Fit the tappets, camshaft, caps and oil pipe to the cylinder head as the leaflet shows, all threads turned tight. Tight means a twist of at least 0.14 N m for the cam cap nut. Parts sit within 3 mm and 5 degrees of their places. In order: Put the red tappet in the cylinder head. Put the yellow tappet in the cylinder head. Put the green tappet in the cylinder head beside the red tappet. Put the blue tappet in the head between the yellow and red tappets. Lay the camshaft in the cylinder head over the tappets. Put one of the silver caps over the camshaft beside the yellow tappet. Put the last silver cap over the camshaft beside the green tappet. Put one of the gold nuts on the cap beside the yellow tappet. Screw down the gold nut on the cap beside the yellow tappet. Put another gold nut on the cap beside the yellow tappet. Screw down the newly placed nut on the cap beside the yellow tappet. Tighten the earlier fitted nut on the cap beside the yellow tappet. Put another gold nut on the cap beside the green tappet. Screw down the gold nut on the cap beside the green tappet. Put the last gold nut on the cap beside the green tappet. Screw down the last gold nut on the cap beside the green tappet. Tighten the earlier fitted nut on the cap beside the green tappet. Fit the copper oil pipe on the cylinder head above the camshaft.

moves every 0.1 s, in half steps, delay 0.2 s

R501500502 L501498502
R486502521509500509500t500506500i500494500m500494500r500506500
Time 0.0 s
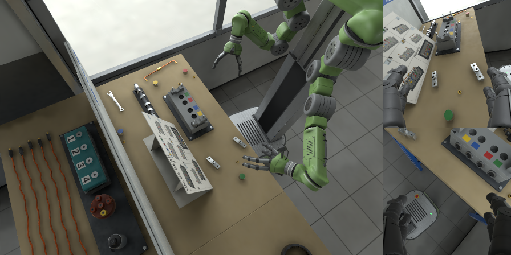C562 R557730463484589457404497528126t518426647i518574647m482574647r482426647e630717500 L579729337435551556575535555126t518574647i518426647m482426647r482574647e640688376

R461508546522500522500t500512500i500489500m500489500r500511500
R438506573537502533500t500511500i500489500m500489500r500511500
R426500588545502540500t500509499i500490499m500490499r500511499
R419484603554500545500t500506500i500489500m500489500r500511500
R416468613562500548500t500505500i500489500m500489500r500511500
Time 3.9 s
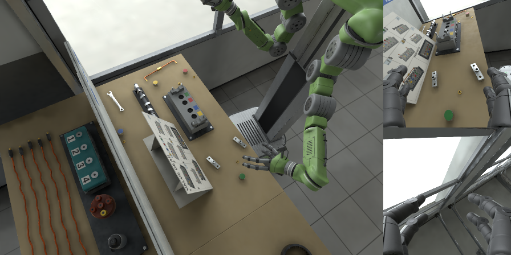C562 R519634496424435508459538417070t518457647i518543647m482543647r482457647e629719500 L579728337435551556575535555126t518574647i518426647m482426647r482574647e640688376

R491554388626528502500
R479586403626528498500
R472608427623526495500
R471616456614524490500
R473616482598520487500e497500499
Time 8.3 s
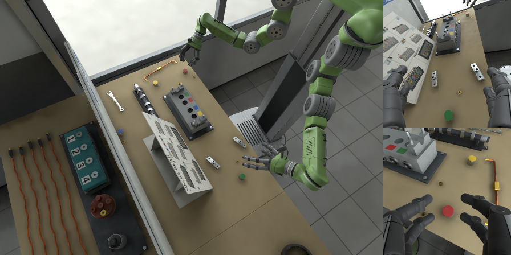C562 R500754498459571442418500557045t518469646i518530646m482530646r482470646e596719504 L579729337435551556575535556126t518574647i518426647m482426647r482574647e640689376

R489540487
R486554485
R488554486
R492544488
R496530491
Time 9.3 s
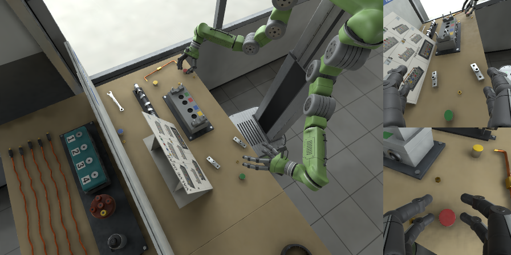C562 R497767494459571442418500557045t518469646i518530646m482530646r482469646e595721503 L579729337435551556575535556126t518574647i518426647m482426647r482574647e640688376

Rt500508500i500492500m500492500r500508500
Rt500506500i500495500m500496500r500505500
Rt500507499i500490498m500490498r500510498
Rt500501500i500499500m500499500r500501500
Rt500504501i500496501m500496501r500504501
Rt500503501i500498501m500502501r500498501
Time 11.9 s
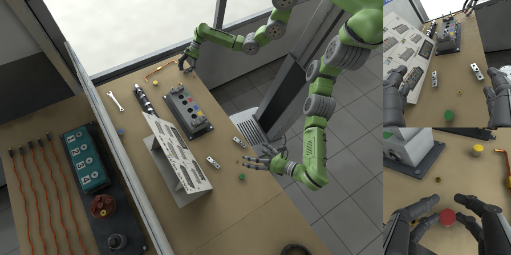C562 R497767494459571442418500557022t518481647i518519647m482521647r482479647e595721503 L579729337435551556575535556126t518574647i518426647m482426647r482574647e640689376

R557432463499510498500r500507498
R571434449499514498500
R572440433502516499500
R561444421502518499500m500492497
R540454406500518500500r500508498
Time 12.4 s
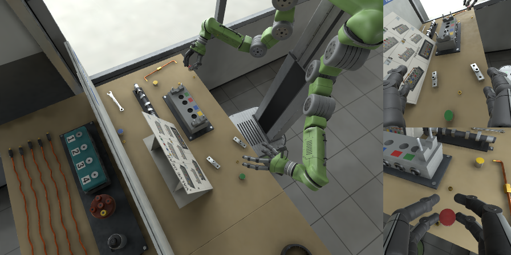C562 R507752487456571446423500564023t518481647i518519647m482521647r482479647e607721498 L579728337435551556575535556126t518574647i518426647m482426647r482574647e640689376

R523466397497518499500m500492497
R502480392497518499500m500492497r500508497
R484488392498518501500r500509497
R467496393499516503500m500492498
R456502397496516502500m500491498
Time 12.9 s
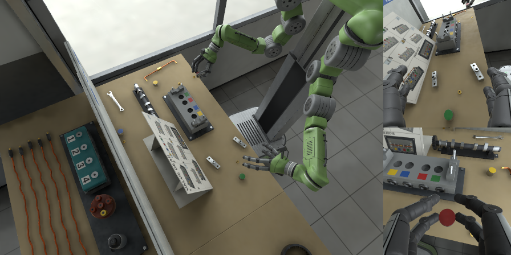C562 R516741460447573456436500577023t518481647i518519647m482521646r482479647e620719499 L579729337435551556575535556126t518574647i518426647m482426647r482574647e640689376

R446508400496514502500r500509497
R441510404498512501500r500510497
R439512414499512503500
R446514427499510503500m500490497
R463524453498506501500
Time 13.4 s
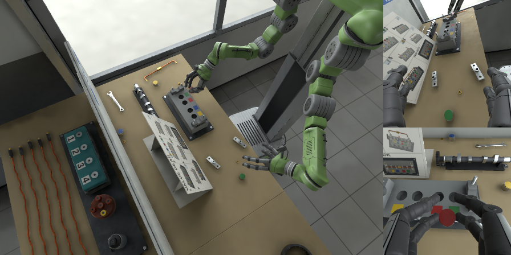C562 R503743434441571463447500585023t518481647i518519647m482521647r482479647e603720492 L579729337435551556575535556126t518574647i518426647m482426647r482574647e640689376

R480530478r500511497
R494524496
Rm500489497
Rr500511496
hold
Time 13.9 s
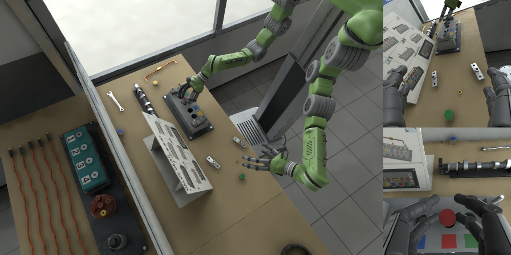C562 R496748424439571465450500587023t518481647i518519647m482521647r482479647e598719488 L579729337435551556575535556126t518574647i518426647m482426647r482574647e640689376

hold
R499498503r500511496
Rm500488496r500512496
R498496505
hold
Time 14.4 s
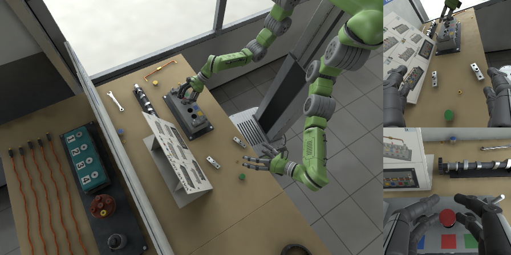C562 R496748424439571465450500587023t518481647i518519647m482521647r482480647e598720488 L579729337435551556575535556126t518574647i518426647m482426647r482574647e640689376

hold
Rm500487496
hold
R504502503
R505508502r500513496
R508512503
R505514502
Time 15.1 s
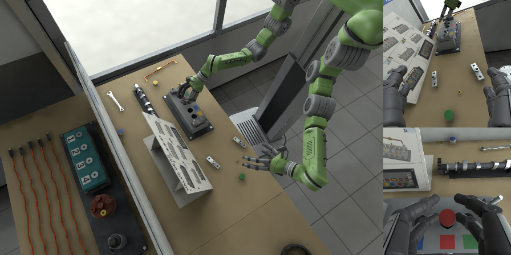C562 R496748425439571465450500587023t518481647i518519647m482521647r482480647e597719488 L579729337435551556575535556126t518574647i518426647m482426647r482574647e640689376

R502514504m500486496
R501514502m500486495
R501510502
R501504502m500486495
Rr500514496
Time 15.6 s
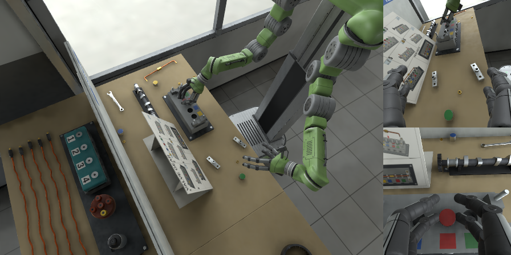C562 R496752425439571465450500587023t518481647i518519647m482520647r482480647e599720489 L579729337435551556575535556126t518574647i518426647m482426647r482574647e640689376

Rm500486495
hold
Rr500515495
Rm500486495
R503498501
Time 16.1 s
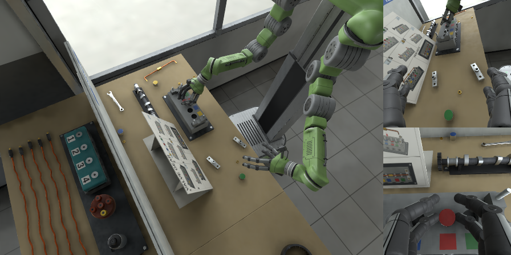C562 R496753425439571465450500587023t518481647i518519647m482520647r482479647e599720489 L579729337435551556575535556126t518574647i518426647m482426647r482574647e640689376

hold
Rm500485495
Rr500516494
hold
Rt500497500i500502500m500487496r500514495
Rt500492499i500508500m500494496r500507495
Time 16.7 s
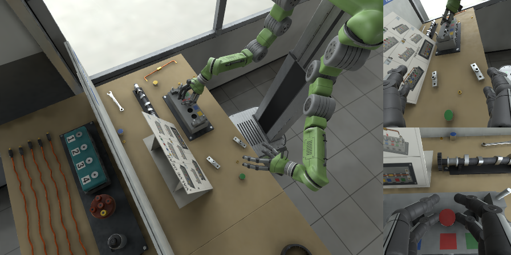C562 R497753425439571465450500587023t518481647i518519647m482520647r482479647e599720489 L579729337435551556575535556126t518574647i518426647m482426647r482574647e640689376

Rt500492500i500508500m500496497r500505496
Rt500494500m500497497r500504496
Rm500497498r500502498
Rm500498498r500501499
Rm500499499r500499500
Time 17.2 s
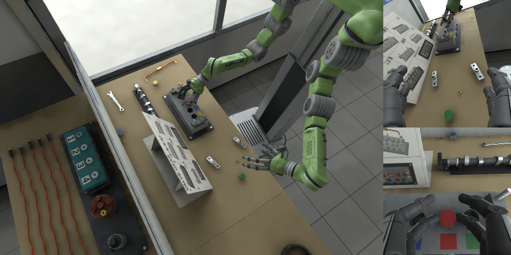C562 R497753425439571465450500587039t518472647i518527647m482522645r482479644e599720489 L579729337435551556575535556126t518574647i518426647m482426647r482574647e640689376

Rm500500499r500499500
Rm500501501r500498501
Rm500502501r500497501
Rm500504502r500495502
R502496504t500498500i500502500m500506502r500494502
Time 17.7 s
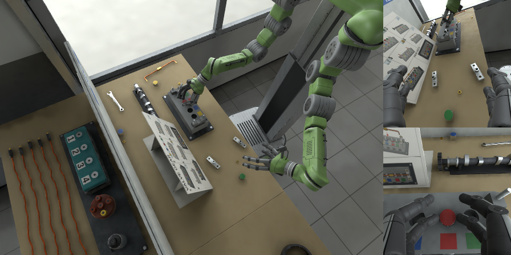C562 R497752425439571465450500587040t518472647i518528647m482523645r482477645e599720489 L579729337435551556575535556126t518574647i518426647m482426647r482574647e640689376

R504482504t500497500i500503500m500507501r500494501
R508462507i500503500
R514438511500502500500r500497500e501498502
R513426518e498496501 Le500492500
R490432538502508499500e485492496
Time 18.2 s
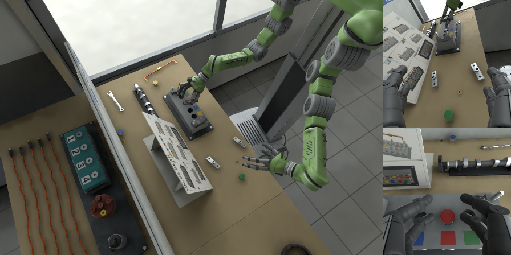C562 R498747426439571465450500587045t518469647i518530647m482530647r482470647e599720489 L579729337435551556575535556126t518574647i518426647m482426647r482574647e640689376

R458446559501516497500e470488493
R435466572501520497500e460490491
R426482577501522497500
R427498579502522499500
R427506579500524500500
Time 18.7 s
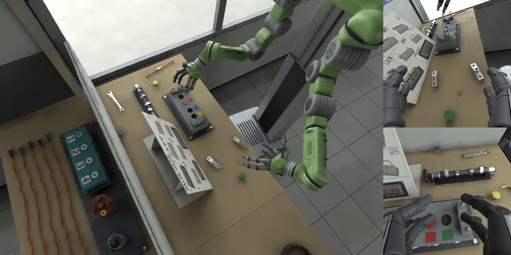C562 R489734438436572472460500592046t518469647i518531647m482531647r482469647e594718488 L579729337435551556575535556126t518574647i518426647m482426647r482574647e640688376

R429518578501522502500
R430528575501522502500
R433540571501522502500
R437550567499520503500
R444556559500518504500
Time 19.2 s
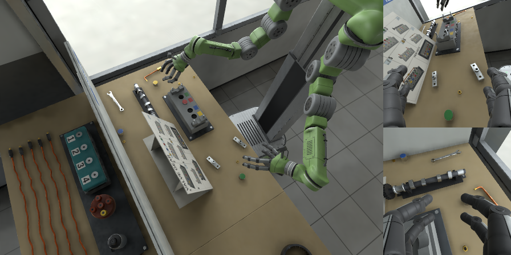C562 R468739460432572487481500598046t518469647i518531647m482531647r482469647e582715489 L579729337435551556575535556126t518574647i518426647m482426647r482574647e640688376

R452556551500514504500
R465550533501510502500
R478540515
R493522504
hold
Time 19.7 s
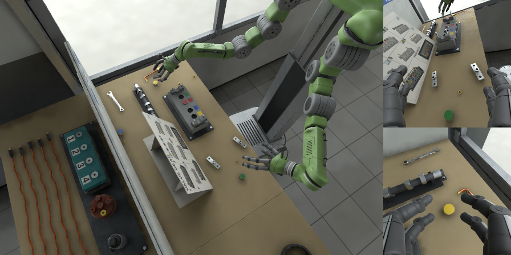C562 R457752470430571494491500600046t518469647i518531647m482531647r482469647e576715490 L579729337435551556575535556126t518574647i518426647m482426647r482574647e640688376

hold
hold
hold
hold
R490520503
R481540503
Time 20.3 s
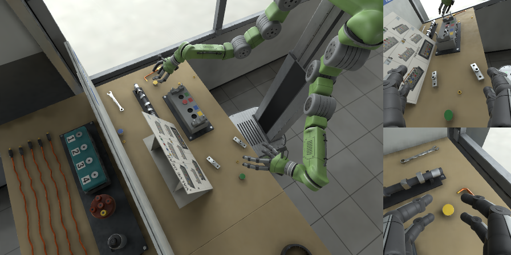C562 R456754470430571494491500600046t518469647i518531647m482531647r482469647e575715490 L579729337435551556575535556126t518574647i518426647m482426647r482574647e640688376

R477554503
R476552501
R482542500
R489528501
R496514502
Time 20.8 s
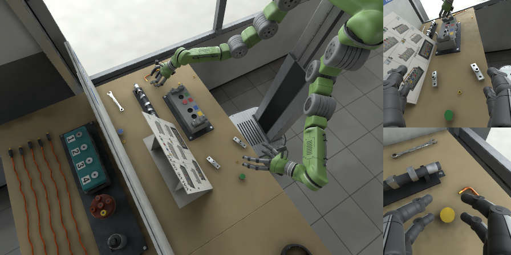C562 R451765470430571494491500600046t518469647i518531647m482531647r482469647e571714489 L579729337435551556575535556126t518574647i518426647m482426647r482574647e640688376

hold
hold
hold
Rt500503500i500497500m500497500r500503500
Rt500509500i500491500m500492500r500508500
Rt500503500i500498500m500498500r500502500
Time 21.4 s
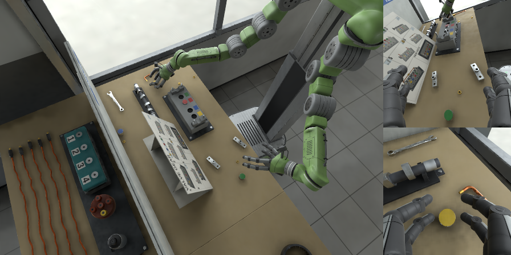C562 R450768470430571494491500600046t518469647i518531647m482531647r482469647e569713489 L579729337435551556575535556126t518574647i518426647m482426647r482574647e640688376

Rt500508498i500488497m500488497r500512497
R503498501t500503500i500498500m500498500r500502500
Rt500505500i500496500m500496500r500504500
Rt500502500i500497500m500497500r500503500
Rt500513495i500481493m500481493r500519493
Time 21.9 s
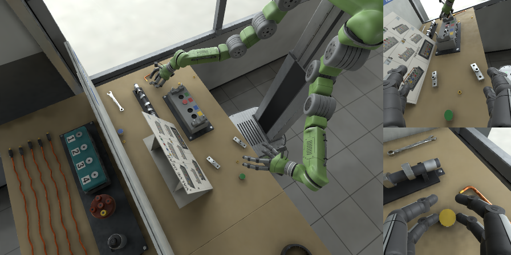C562 R450768470430571494491500600027t518478646i518522646m482523646r482477646e569713489 L579729337435551556575535556126t518574647i518426647m482426647r482574647e640688376

Rt500521491i500469486m500469486r500531486
Rm500470486r500530486
Rt500506498i500490496m500475490r500525490
Rt500488505i500517507m500500501r500500501
Rm500500502r500501502
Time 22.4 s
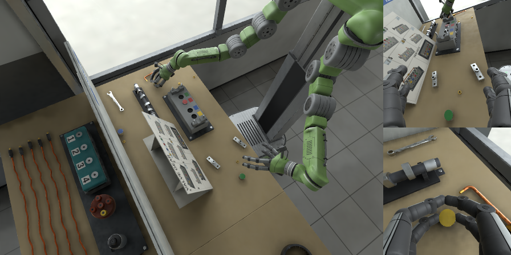C562 R450768470430571494491500600000t518492642i518503639m482520645r482480645e569713489 L579729337435551556575535556126t518574647i518426647m482426647r482574647e640688376

Rm500499502
hold
Ri500502501m500497500r500503500
Rm500496499
R501502502r500504499
R500502500m500496499
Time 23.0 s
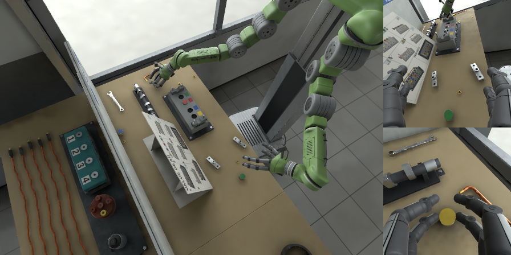C562 R450767470430571494491500600023t518480646i518519646m482522648r482479648e569713489 L579729337435551556575535556126t518574647i518426647m482426647r482574647e640688376

Rm500495499
Rr500505498
R501500502m500495498
Rm500494498
R501492502r500505498
R501478502m500494498
R501460493500496500500r500506498
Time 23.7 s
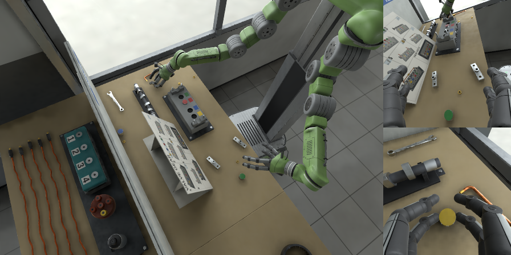C562 R450768470430571494491500600023t518480646i518519647m482521647r482479647e569713489 L579729337435551556575535556126t518574647i518426647m482426647r482574647e640688376

R501446479503490496500m500493498
R500436455504480491500r500507498
R502438432508468485500m500493498
R506442414509458482500
R514448406509452482500r500508498
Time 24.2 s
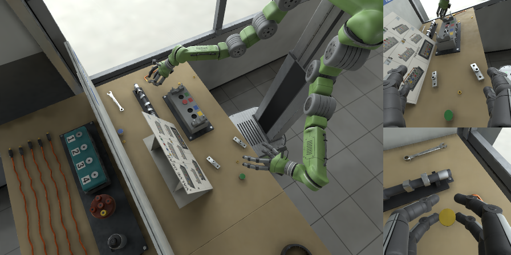C562 R450756463434574489481498598023t518480646i518519647m482521647r482479647e568711488 L579728337435551556575535556126t518574647i518426647m482426647r482574647e640688376

R523452408505448484500m500492498
R535458409504446485500m500492497
R546464412503444487500r500509498
R556472414499444489500
R563480420496444493500r500509497
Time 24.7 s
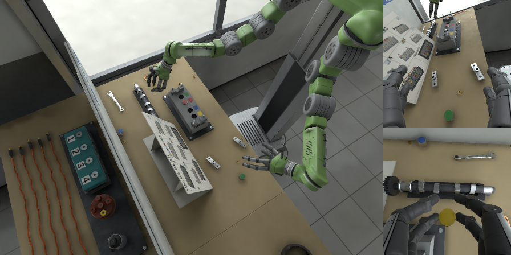C562 R456745439454583470441497581023t518480646i518519647m482521647r482479647e559702482 L579729337435551556575535556126t518574647i518426647m482426647r482574647e640688376

R572488424493446495500m500492498r500510497e503504487 Le499498498
R580494431491446496500m500491498
R585498438490448498500r500510497
R590500442487452500500
R594506447485454501500m500490497
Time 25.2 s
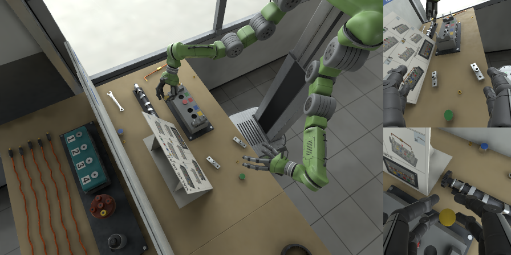C562 R477741417479583448408502540023t518480646i518519647m482521647r482479647e561702478 L579729337435551556575535556126t518574647i518426647m482426647r482574647e640687376

R597508452486456503500r500510496
R598512458484458504500
R595514462482464504500r500511496
R590516469484468504500m500489497
R570522479488476504500
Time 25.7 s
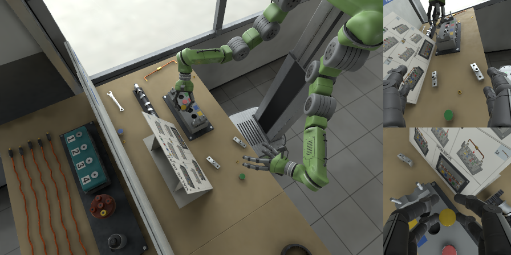C562 R499743405497576435400502507023t518480646i518519647m482521647r482480647e569707478 L579729337435551556575535556126t518574647i518426647m482426647r482574647e640687376

R541528488492484502500m500489496
R516526496
R504512500m500488496r500511497
R501502502r500512497
hold
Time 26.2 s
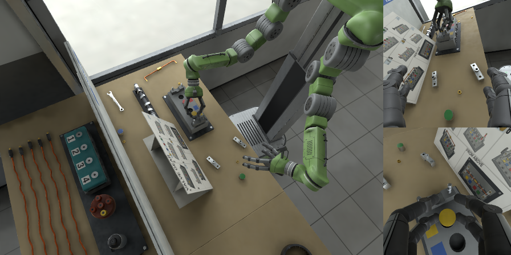C562 R511748401506571430400500492023t518480646i518519647m482521647r482480647e576712480 L579729337435551556575535556126t518574647i518426647m482426647r482574647e640687376

hold
Rm500488496r500512496
hold
R502498504r500513496
R502496504m500487496
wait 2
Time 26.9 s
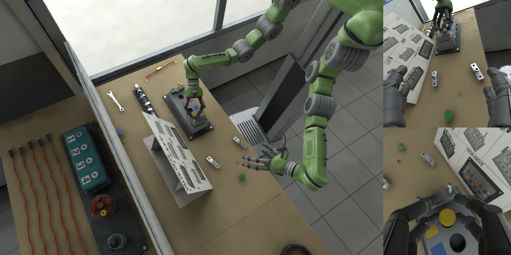C562 R511748401506571430400500492023t518480646i518519647m482521647r482480647e576712480 L579729337435551556575535556126t518574647i518426647m482426647r482574647e640687376

Rr500513495
hold
R502504504m500486496r500514495
R503508505
R503512505
R502512504
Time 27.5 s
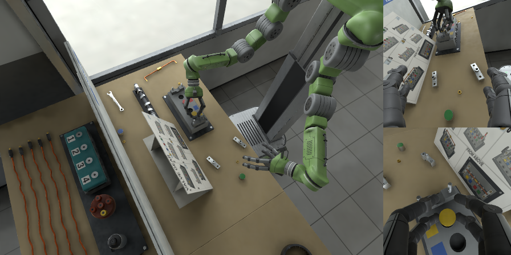C562 R512749401506571430400500492023t518480646i518519647m482521647r482480647e576712480 L579729337435551556575535556126t518574647i518426647m482426647r482574647e640687376

R501514502
R501512502m500485495
R501508502r500514495
hold
hold
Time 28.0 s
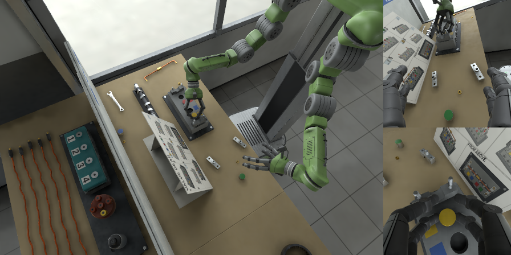C562 R512753401506571430400500492023t518480646i518519647m482521647r482480647e577713480 L579729337435551556575535556126t518574647i518426647m482426647r482574647e640687376

Rm500485495
Rt500497500i500503500m500488495r500511495
Rt500492500i500509500m500494496r500505496
Rm500496496r500504496
Ri500506500m500497497r500503497
Rm500498498r500502499
Rm500499499r500501500
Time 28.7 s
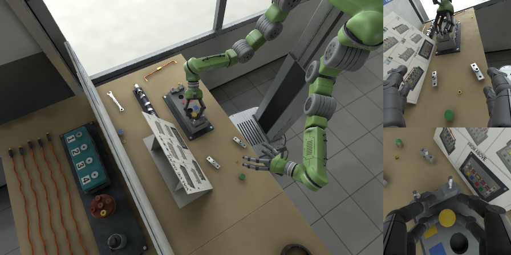C562 R512753401506571430400500492038t518473647i518527647m482521645r482479645e577713480 L579729337435551556575535556126t518574647i518426647m482426647r482574647e640687376

Rm500501500r500499500
Rm500501501
Rm500502501r500498501
Rm500504502r500496502
Rm500505501r500495502
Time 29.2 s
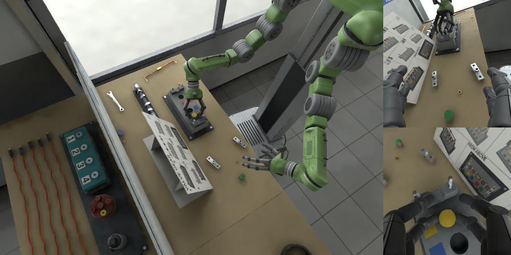C562 R512753401506571430400500492040t518472646i518528647m482522645r482478645e577713480 L579729337435551556575535556126t518574647i518426647m482426647r482574647e640687376

R502494504m500504501 L500502500t500497500i500503500m500503500r500497500
R501478506 L499514489502496490500t500492500i500509500m500509500r500491500
R501460511 L496532475504492480500t500488500i500512500m500512500r500488500
R499438521r500499500 L494552456505488470500t500489500i500511500m500511500r500489500
R498428532501500502500 L492568444507484461500t500492500i500511500m500511500r500489500
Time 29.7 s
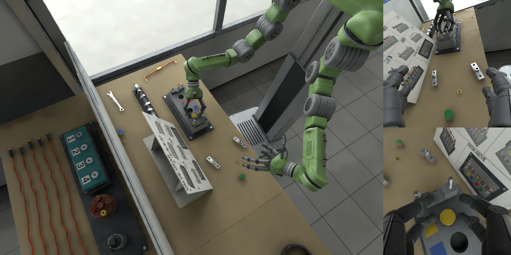C562 R512751402506571430400500492040t518472646i518528647m482527646r482473647e577713480 L578730336436553556576533556125t518570647i518430647m482430647r482570647e640688375

R492436560509502509500 L491574437505480457500t500494500i500511500m500511500r500489500
R487456587517506516500 L490572445505480460500t500495500i500511500m500511500r500489500
R483472605522508522500 L490560467502484472500t500495500i500511500m500511500r500489500
R484482611523510524500 L491544491497490486500t500493500i500511500m500511500r500489500
R483486614525510523500 L495524503t500492500i500511500m500511500r500489500
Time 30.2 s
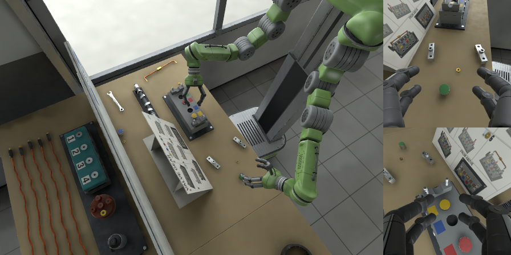C562 R509737413499575434400494494040t518472646i518528647m482527646r482472647e578711484 L577747322448567553574504568093t518556647i518448647m482448647r482552647e634690361

R482486612525510523500 L500508504t500491500i500512500m500512500r500488500
R481488610526508525500 Lt500491500i500512500m500512500r500488500
R480488608524508526500 L503500501500500500500t500491500i500505500m500505500r500495500
R481488610524510526500 Lt500492500i500505500m500505500r500495500
R481488610524510526500 L501498502t500489500
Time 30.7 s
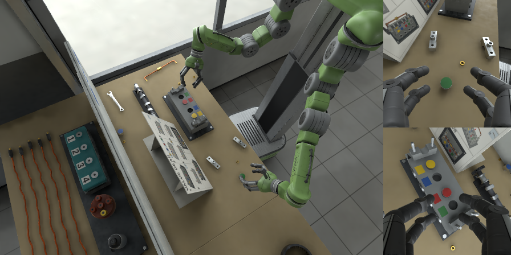C562 R504733441477584451404473499040t518472646i518528647m482527646r482472647e586712490 L575754320450571550571500571064t518545647i518464647m482464647r482536647e632692360

R483490609526510525500 Lt500495499i500511498m500511498r500489498
R482490612526510525500 Lt500499500i500501500m500501500r500499500
R482488612524510526500 Lt500497499i500502499m500502499r500498499
R481490610522510527500 Lt500497500i500496500m500496500r500504500
R482490603522510527500
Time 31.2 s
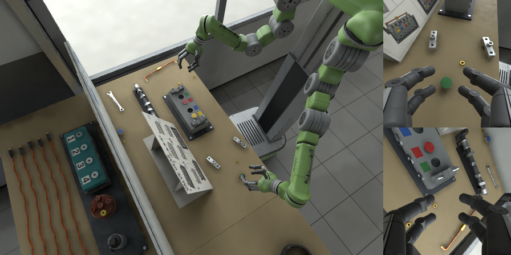C562 R498730469455584471412452499040t518472646i518528647m482527646r482472647e593715495 L575754320450571550571500571045t518534646i518473646m482473646r482527646e632692360

R485492595521510523500 Li500498501r500502501
R488492575516508519500
R493494553513506513500
R496498529 Lm500500501
hold
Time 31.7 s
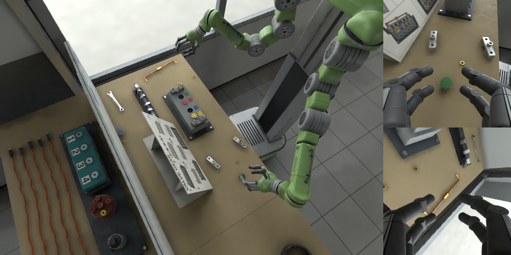C562 R492727494436576489424435496040t518472646i518528647m482527646r482472647e599718498 L575754320450571550571500571046t518531646i518469647m482469646r482531647e632692360

hold
hold
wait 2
Re494516501 L502496504
R501500502
R501500502
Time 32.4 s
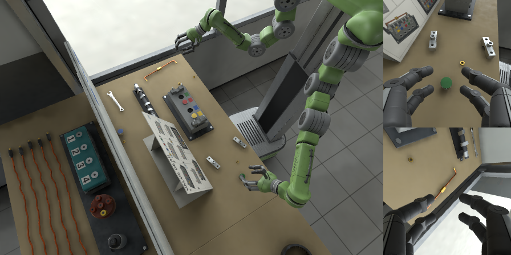C562 R492727497434575492426433494040t518472646i518528647m482527646r482472647e600719498 L575754320450571550571500571046t518531646i518469647m482469647r482531647e632692360

hold
hold
L496518506
L488538512
L485554519
L482554518
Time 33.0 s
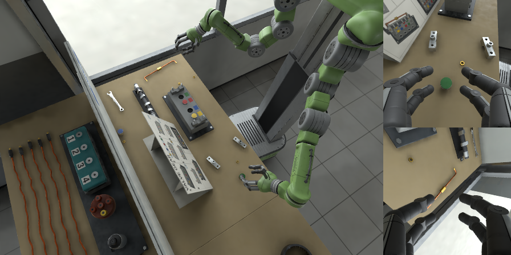C562 R492727497434575492426433494040t518472646i518528647m482527646r482472647e599720498 L575755321450571550571500571046t518531646i518469647m482469647r482531647e632692360

L486544516
L492528511
L499514507
hold
L501498502
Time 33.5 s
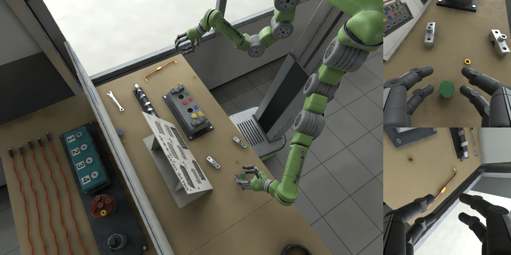C562 R492727497434575492426433494040t518472646i518528647m482527646r482472647e599720498 L571767324450571550571500570046t518531646i518469647m482469647r482531647e630698361

hold
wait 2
Lt500495501i500506500m500506500r500494500
Lt500489501i500511500m500511500r500489500
Lt500496499i500507498m500507498r500493498
Lt500487496i500519494m500519494r500481494
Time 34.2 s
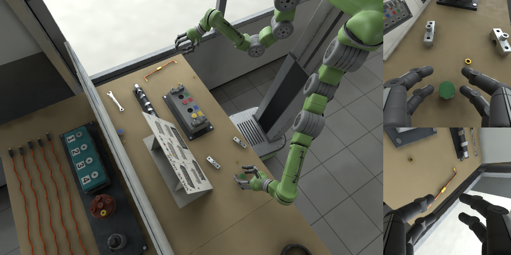C562 R492727497434575492426433494040t518472646i518528647m482527646r482472647e599720498 L571767325450571550571500571044t518530647i518470647m482470647r482530647e630698361

Lt500496500i500503500m500503500r500497500
Lt500491498i500509498m500511497r500489497
Lt500487495i500516493m500523491r500477491
Lt500502501i500496502m500502501r500498501
Lm500501501r500499501
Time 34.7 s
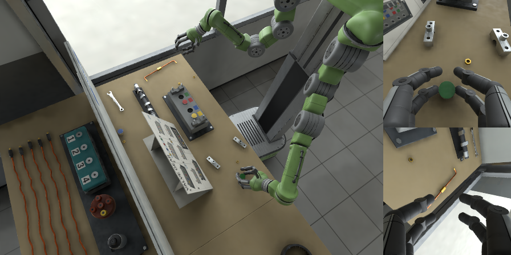C562 R492727497434575492426433494040t518472646i518528647m482527646r482472647e599720498 L571767324450571550571500571017t518517646i518484645m482479646r482521646e630698361

hold
Lr500497500
Lm500503499
Lm500504499r500496499
L501490502
